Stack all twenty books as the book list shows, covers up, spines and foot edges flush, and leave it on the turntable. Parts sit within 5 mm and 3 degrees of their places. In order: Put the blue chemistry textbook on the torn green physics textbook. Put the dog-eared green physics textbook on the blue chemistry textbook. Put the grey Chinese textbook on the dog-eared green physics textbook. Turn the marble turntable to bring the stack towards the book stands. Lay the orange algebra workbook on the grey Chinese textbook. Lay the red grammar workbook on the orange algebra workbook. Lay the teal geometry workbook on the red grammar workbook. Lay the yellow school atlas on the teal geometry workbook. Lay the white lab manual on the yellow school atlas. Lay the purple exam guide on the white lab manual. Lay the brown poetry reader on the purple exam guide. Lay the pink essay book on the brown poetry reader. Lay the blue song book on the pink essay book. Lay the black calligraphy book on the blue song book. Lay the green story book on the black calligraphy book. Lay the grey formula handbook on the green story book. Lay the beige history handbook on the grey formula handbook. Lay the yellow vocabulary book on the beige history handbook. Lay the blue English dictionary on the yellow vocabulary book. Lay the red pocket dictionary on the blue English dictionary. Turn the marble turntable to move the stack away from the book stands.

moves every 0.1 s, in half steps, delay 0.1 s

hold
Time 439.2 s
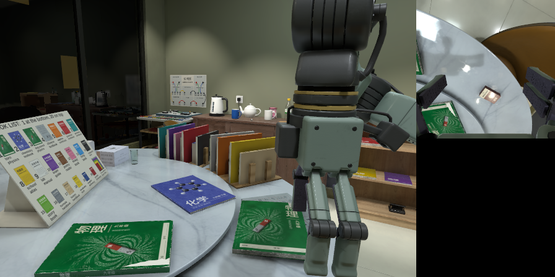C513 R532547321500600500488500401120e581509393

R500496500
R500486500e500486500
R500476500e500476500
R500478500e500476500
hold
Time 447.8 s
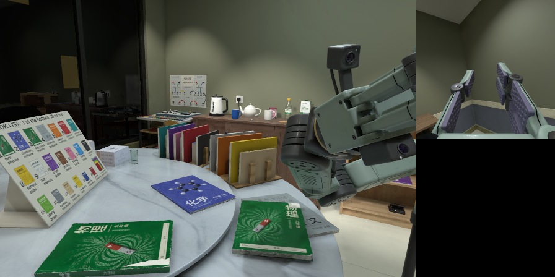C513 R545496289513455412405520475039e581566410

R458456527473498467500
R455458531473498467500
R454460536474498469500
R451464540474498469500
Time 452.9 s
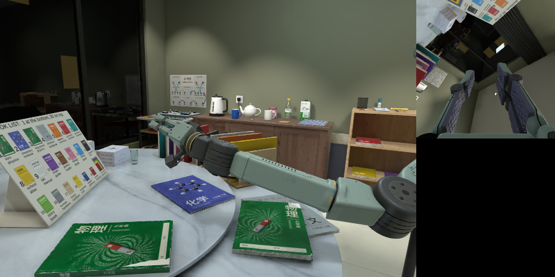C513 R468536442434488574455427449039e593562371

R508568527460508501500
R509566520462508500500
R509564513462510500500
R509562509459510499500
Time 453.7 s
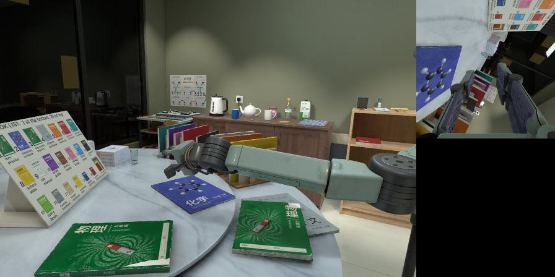C513 R471563447445531577454411503039e591549370

R509542484461512503500
R510536481461512503500
R510530476461512503500
R508520473462512502500
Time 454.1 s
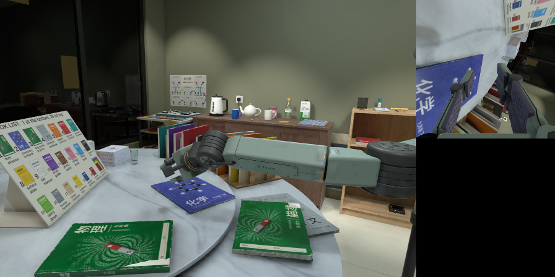C513 R473571444450551570457415531039e590542371

R507514476467512502500
R504510482476508502500
R501506490485504501500
hold
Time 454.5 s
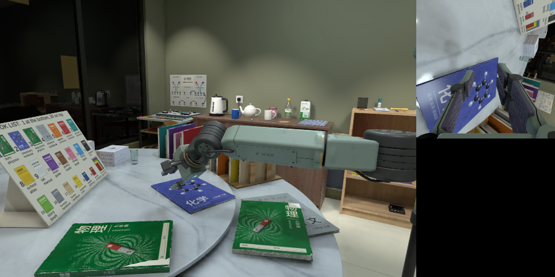C513 R475574439454563562462423550039e589535373

hold
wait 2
R500502500
hold
hold
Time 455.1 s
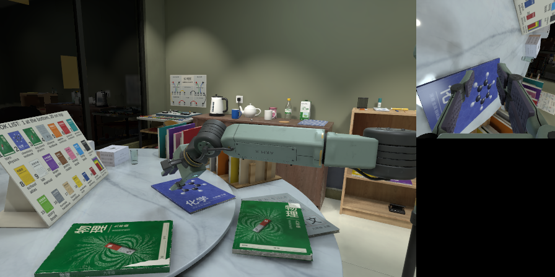C513 R475574439454564561462423552039e589534373

hold
R499524498
R498548496
R498558496
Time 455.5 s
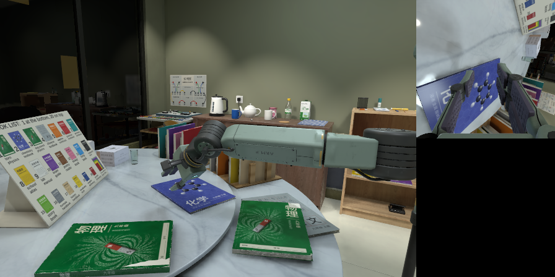C513 R474577439454564561462423552039e589537373

R498546496
R501538497
R500528500
R507518505
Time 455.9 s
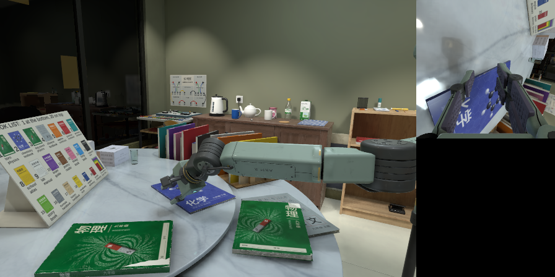C513 R474585439454564561462423551039e588541373

R515506510
R524500510499494498500
R528498510500488500500e519480467
R535498511500484500500
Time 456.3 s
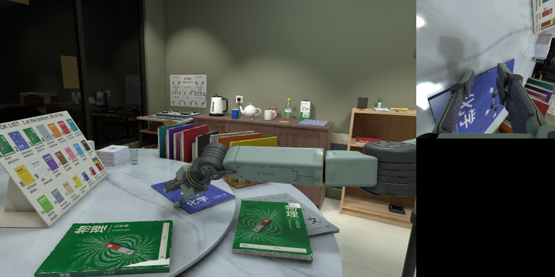C513 R477588440453564560461424551039e590541371

R539498513502482499500
R540500515502482499500
R537500514500482500500
R529500512499486498500
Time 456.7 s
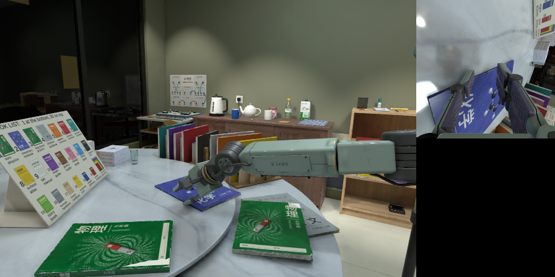C513 R484588443446564554455423545038e595532365

R523500508499490498500
R514502506502494499500
R510498506502496499500
R502488499
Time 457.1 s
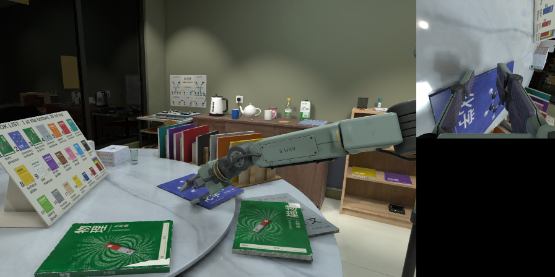C513 R489588444442564550451423542038e596520366

R497474495
R494456494
R499444498501500502500
R513458502506498511500
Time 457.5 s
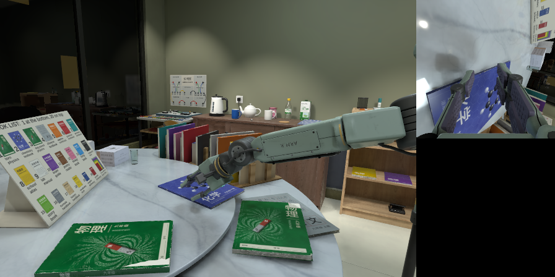C513 R489583444441564549450423541039e597518365

R531486511515500519500
R542506518520502524500e518404538
R545502517521502523500e514396556
R545492512521500523500e513440532
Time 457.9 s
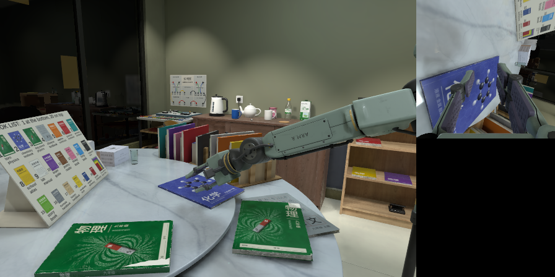C513 R495579446434551555461414533038e601500371

R551500511523498526500e510496490
R560504515522500529500e510530460
R578506526521500527500e513558441
R590504533519500522500e519568433
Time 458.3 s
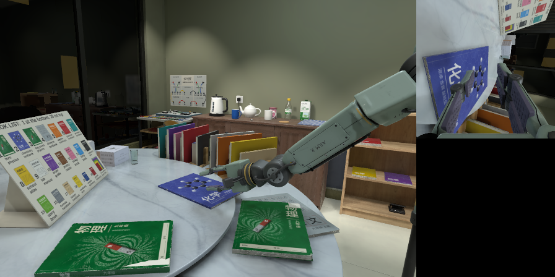C513 R505578448427531561476405520038e603500368

R601506536e523556442
R602506538499502498500e525526462
R601506541488502486500e524482485
R588508537484502479500e515456510
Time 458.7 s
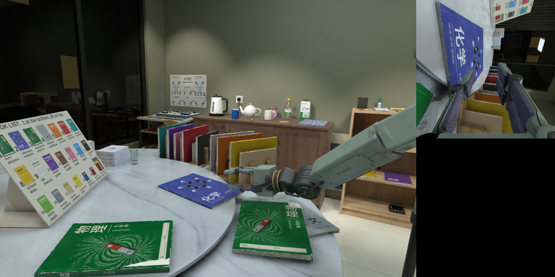C513 R525579455424521562484402513039e608509357

R570508528484502479500e510448522
R549508519486502483500e507458521
R524504510
R507502505
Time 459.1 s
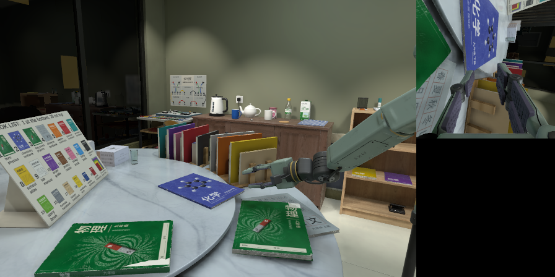C513 R540581461428537559471407524039e610500360

hold
hold
R489522501501504502497e491554475
R480546504505506504500e483606457
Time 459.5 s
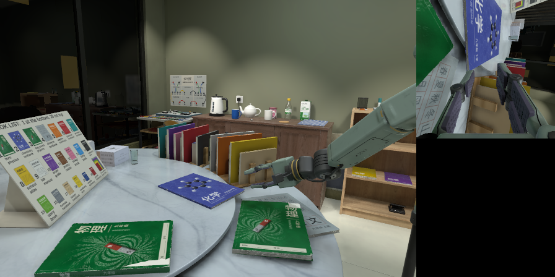C513 R540581462429539559470408525039e609503359

R473552508506506506500e483620459
R473542512505504504500e484590479
R473528521
R470520525
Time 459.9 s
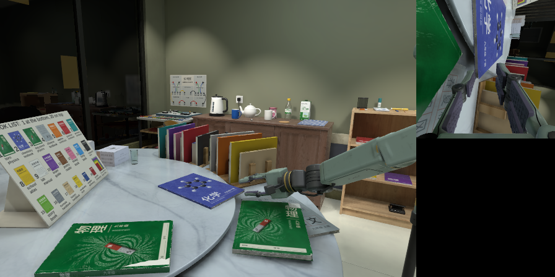C513 R536590463430535563474406523036e607520354

R473514526
R476510520501500502465
R488500511502500504500
R497492504506500506500
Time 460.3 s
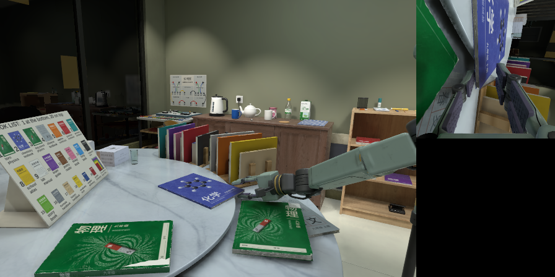C513 R530593468430534563474406523035e601525358

R500486500507500510500
R501484497510500510500
R501482497511500512500
R502482499511500512500
